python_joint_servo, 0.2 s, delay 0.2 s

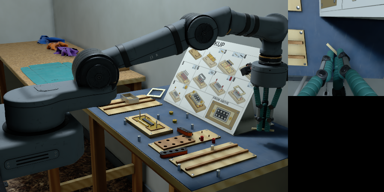R joints -1 13 65 35 -29 96 3, 718 -102 55, 0 0 -100, 69 72 0, 10. Torso joints 731. Base. Camera -104 -839 493, 46 83 -31, 88 -48 -1
arm.servo_j([-0.025, 0.233, 1.137, 0.612, -0.502, 1.667, 0.053])
arm.gripper.move(0.010)
torso.move(0.731)
base.move(0.000, 0.000, 0.000)

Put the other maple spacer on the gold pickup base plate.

arm.servo_j([-0.329, 0.515, 0.882, 1.065, -0.458, 1.496, 0.339])
arm.gripper.move(0.000)
